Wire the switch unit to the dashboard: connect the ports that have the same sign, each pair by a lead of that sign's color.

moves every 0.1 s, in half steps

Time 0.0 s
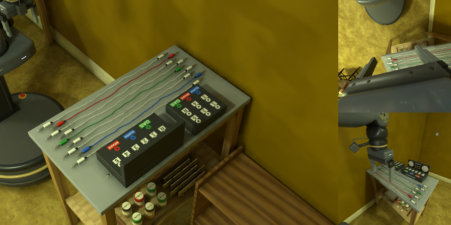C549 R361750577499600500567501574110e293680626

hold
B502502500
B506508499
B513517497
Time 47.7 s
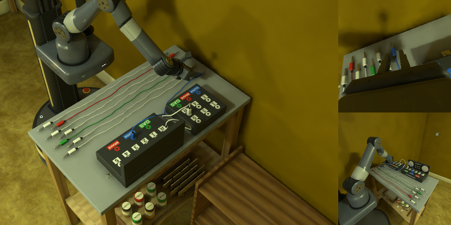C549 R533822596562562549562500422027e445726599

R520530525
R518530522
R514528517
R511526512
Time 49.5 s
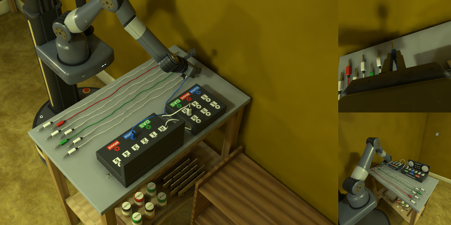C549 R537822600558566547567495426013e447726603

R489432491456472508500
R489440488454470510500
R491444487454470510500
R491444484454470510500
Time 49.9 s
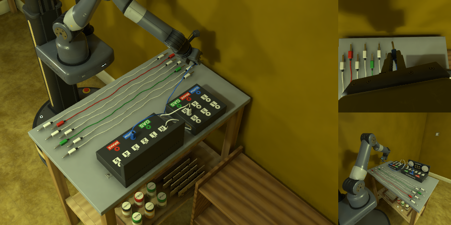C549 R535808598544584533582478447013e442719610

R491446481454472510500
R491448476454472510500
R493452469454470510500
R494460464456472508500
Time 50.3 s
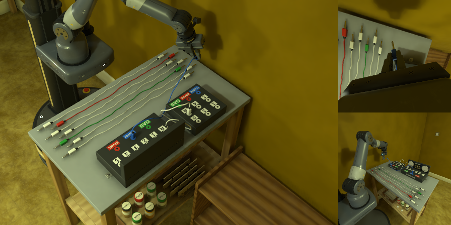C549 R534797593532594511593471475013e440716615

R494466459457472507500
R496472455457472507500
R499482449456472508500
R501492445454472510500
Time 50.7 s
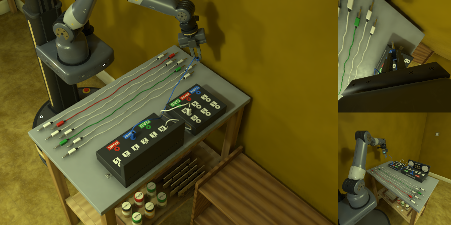C549 R534791583527595486596473505013e440715617

R501500445454472510500
R502502443456472508500
R501510448459472508500
R500520450459474508500
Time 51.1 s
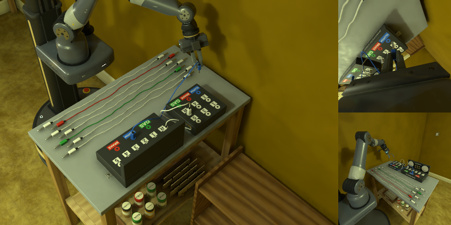C549 R534793571526589462594487532013e441716618

R500532459463478507500
R500542467470482506500
R498548480481488504500
R498548489492494500500
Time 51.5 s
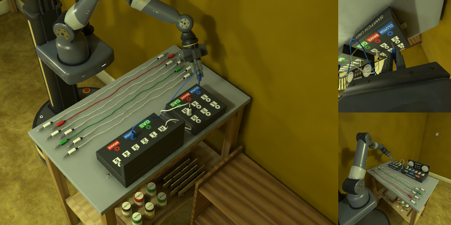C549 R535801564528580447588500547013e445719618

R496538496
R496526498
R497512500500500500500
R497504500
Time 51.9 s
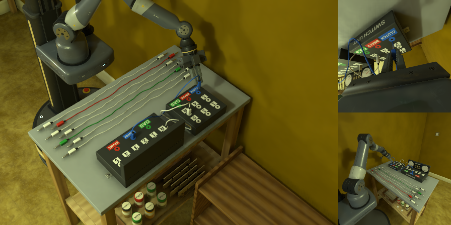C549 R535808563529579446588500548013e446721617

hold
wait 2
R499502499
R500506500
R500508500
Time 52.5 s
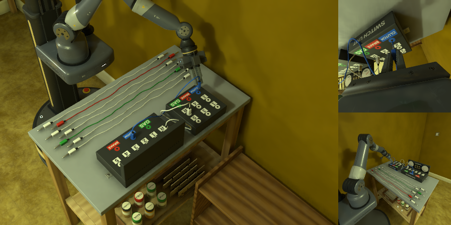C549 R535809563529579446588500548013e447721617

R499508499
R497510500
R497512500
R497508500
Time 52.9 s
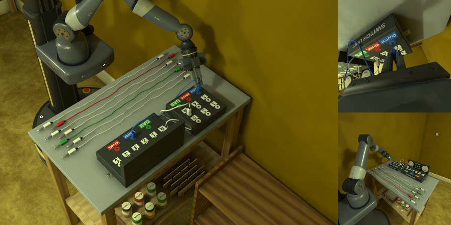C549 R535811563529579446588500547013e448722616

hold
hold
hold
R497508500
R497518500
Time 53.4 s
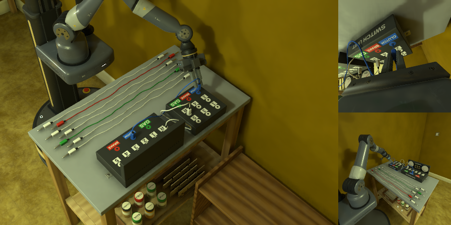C549 R535812563529579446588500548013e448722616

R497522500
R497524500
R497526500
R499534499
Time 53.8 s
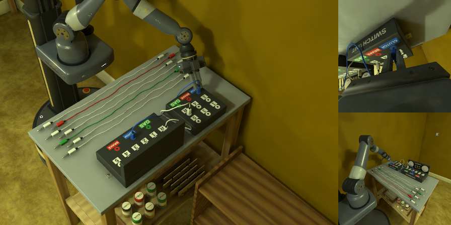C549 R535816563530578446588500548013e450724616

R499534499
R497532500
R497534500
R497532500
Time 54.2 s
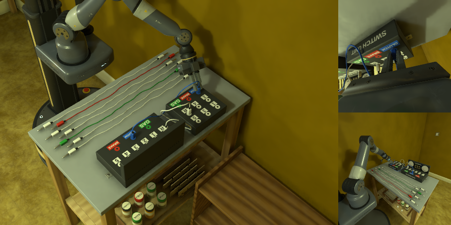C549 R535817563530577444588500548013e451724616

R497518500
R497504500
R497498500
R497496500
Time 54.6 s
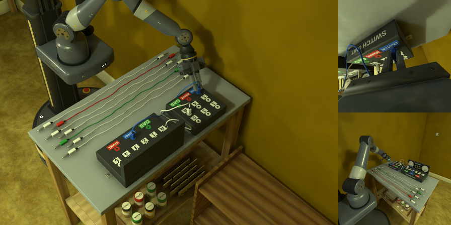C549 R535817563529579445588500547013e450724616

R497494500
hold
hold
R497498500500500500500
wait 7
R497498500500500500510
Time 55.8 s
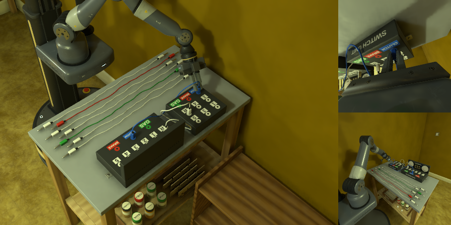C549 R535817563529579446588500548013e450724616

hold
hold
hold
R496494504
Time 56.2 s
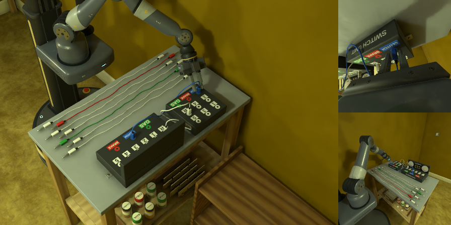C549 R535817563529579446588500548023e450724616

R488472517
R479452530504502499504
R473442541513508496500
R473446541524514497500
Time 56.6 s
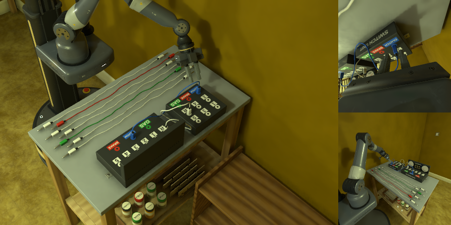C549 R531808570528582450590496544027e445719619

R476456536536522494500
R481470526543526493500
R482478525546528493500
R481480526547528492500
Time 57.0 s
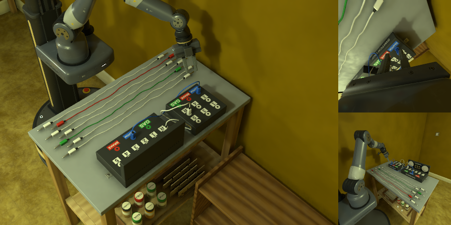C549 R528802576525592469595483525027e439715618

R479482528547528492500
R478486526547528492500
R476494527546528493500
R476500527546528493500
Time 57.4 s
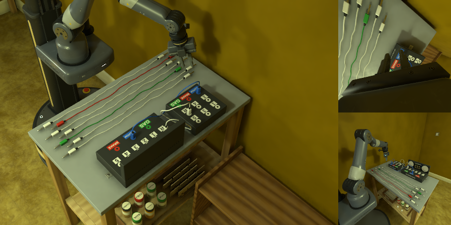C549 R523800582527596496596473496027e435713615

R476506527544528492500
R479514525544528492500
R482520522547528492500
R487526518547528492500
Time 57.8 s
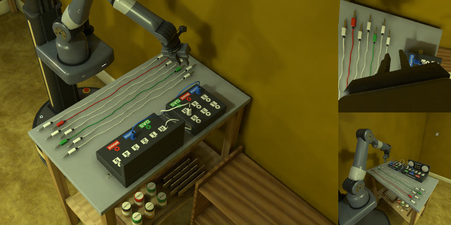C549 R519803588536590525589475463027e432712611

R491530517547528492500
R494532514546528493500
R497534511546528493500
R498534510544528492500
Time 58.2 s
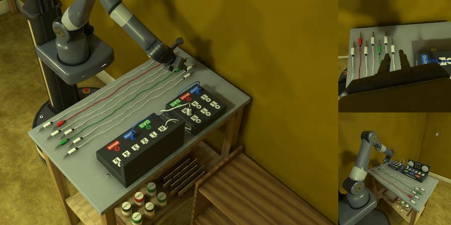C549 R518811591548576545578487438027e433715604

R500536508541526492500
R501538507537522493500
R503536506523514495500
R501532504511508498500
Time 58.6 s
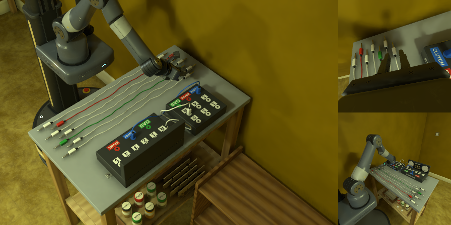C549 R519819592558562553568500426027e437721598

R498516504
R499504501
hold
hold
R500500503
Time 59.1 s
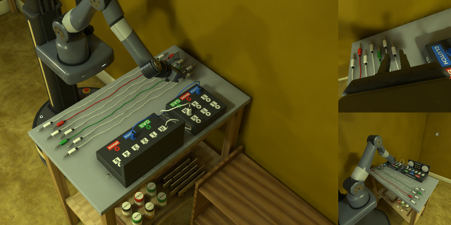C549 R519821592558562553567500426027e438723597

R508512514500498500500
R515524525
R519530529500498500500
R517530525499496499500
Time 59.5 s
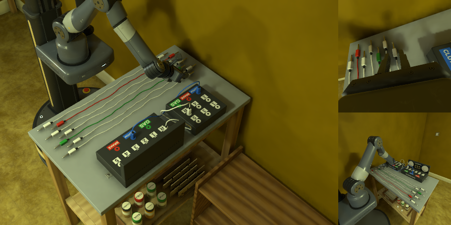C549 R522825597557562554568500427027e442725597

R515528519
R509526513
R505520509
R505514506
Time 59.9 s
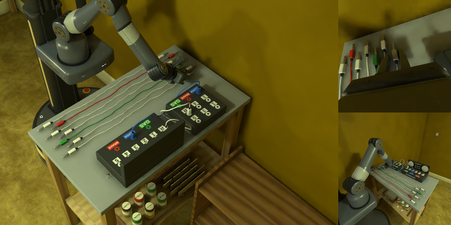C549 R525831600557562554569500428027e446729597

hold
R499500501
R499500501500500500473
hold
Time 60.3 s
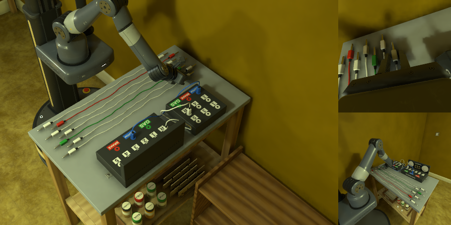C549 R525832600557561555569500428022e447730597

hold
hold
hold
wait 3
R494468497
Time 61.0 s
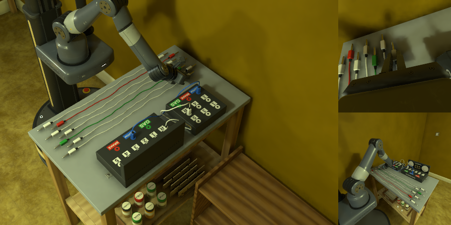C549 R525832600557561555569500428013e447730597

R492434494494498500500
R488408492479488503500
R488402492464478506500
R488404490457472507500
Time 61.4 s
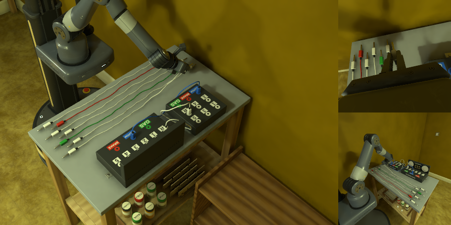C549 R524814599551570549575491435013e438719604

R489416488456472508500
R492420483453472508500
R494426476454472507500
R497430467454472507500
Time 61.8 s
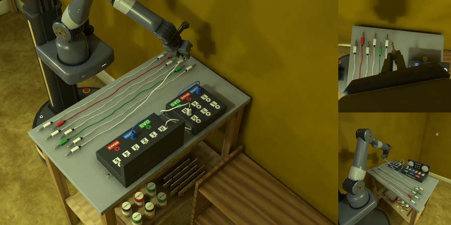C549 R522797595538587532588477458013e431711612

R500436459454472507500
R503446453457474507500
R508454447457474507500
R511462438457474507500
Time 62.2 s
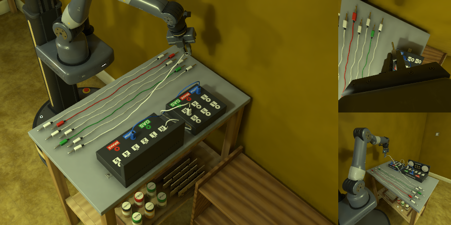C549 R523785584529595508595472485013e431711615

R514470433457474507500
R517478427454474507500
R517486424452472507500
R520490421452472507500
